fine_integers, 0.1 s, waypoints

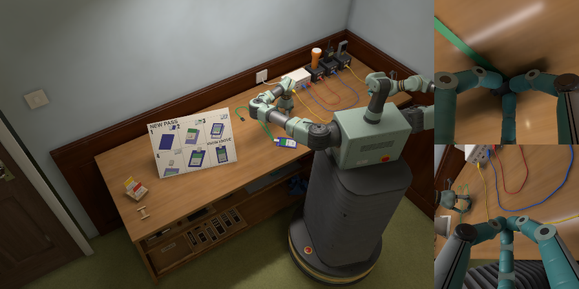R 457 -266 150, 52 66 -54, -33 -43 -84, 0, tips 0 -7 147, 7 4 147, -6 4 147. L 530 198 1, -1 0 -100, 42 -91 0, 14, tips 0 13 131, 15 -6 133, -16 -5 133. Base. Camera -985 766 1569, 66 -7 -75, -17 -98 -7
45680,-26645,14982,-20501,7024,-3842,0,0,-749,14688,657,371,14698,-639,398,14713,52994,19825,100,-30677,-6764,124,1430,0,1273,13131,1500,-586,13337,-1580,-513,13346,0,0,0

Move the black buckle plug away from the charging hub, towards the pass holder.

45688,-26663,14899,-20605,6937,-3831,0,0,-414,14514,93,52,14392,-133,179,14439,53030,19871,-3,-30666,-6760,137,71,0,1273,13031,800,-486,12938,-881,-413,12947,57,-58,2
